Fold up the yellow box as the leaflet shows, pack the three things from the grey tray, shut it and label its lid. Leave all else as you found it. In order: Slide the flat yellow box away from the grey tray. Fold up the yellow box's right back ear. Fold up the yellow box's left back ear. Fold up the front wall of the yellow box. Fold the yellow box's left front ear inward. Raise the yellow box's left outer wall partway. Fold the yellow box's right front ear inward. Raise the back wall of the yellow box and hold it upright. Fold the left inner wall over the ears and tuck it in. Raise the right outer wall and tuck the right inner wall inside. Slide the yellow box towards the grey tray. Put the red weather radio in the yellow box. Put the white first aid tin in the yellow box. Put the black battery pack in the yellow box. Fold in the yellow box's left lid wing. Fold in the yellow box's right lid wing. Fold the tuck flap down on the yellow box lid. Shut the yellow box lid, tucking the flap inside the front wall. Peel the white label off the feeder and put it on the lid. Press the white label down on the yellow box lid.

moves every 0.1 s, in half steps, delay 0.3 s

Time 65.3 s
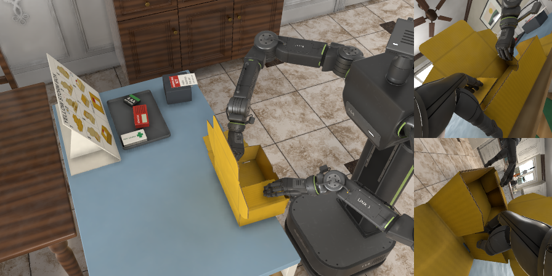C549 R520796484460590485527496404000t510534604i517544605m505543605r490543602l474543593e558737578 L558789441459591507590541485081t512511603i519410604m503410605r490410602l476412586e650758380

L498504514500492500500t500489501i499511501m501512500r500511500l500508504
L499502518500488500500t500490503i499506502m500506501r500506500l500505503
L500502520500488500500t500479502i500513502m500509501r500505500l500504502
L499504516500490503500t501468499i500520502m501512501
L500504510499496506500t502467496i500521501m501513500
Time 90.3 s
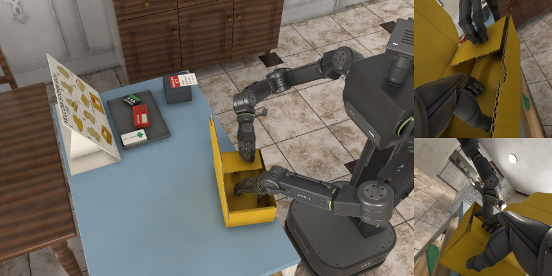C549 R537789484500591459502459409067t513500604i518580605m503579605r489579602l477578590e577783580 L536804450503600497578495437060t512497604i518425605m504424605r490424602l477423591e612740399

R496512511541496501500e458436495 Lm499490501
R497510512537500502500e464442493
R497510512537502502500m500498501e467444490
R496516508535500503500i500498500e470452480
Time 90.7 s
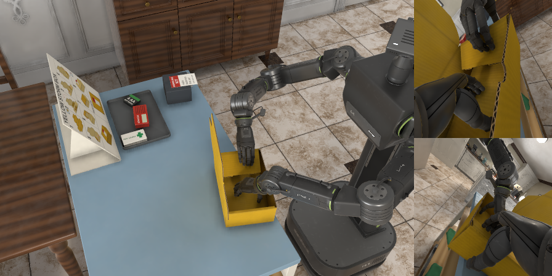C549 R536793486501599484508484402067t513500604i518580605m503580605r489579602l477578590e569776576 L536804450503600497578496437060t512497604i518425605m504424605r490424602l477423591e612739399

R497524502537500502500e471456472
R496530498537500502500i500498500e473460465
R496530495534500501500i500498501e475462464
R496522498524500502500e482472473 Lm499490501
